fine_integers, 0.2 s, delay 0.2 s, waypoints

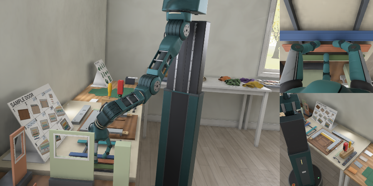R 541 -128 831, 1 0 -100, 1 100 0, 41, tips 0 -28 152, 25 14 152, -26 15 152. Base. Camera 1293 517 1379, -84 -50 -24, -52 85 7
54148,-12773,83137,171,31358,-55,4122,0,-2822,15180,2504,1446,15206,-2563,1480,15204,0,0,0

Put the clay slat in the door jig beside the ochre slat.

53995,-12798,82797,187,31360,-56,4909,0,-3357,15212,2759,1619,15202,-2818,1654,15200,0,0,1
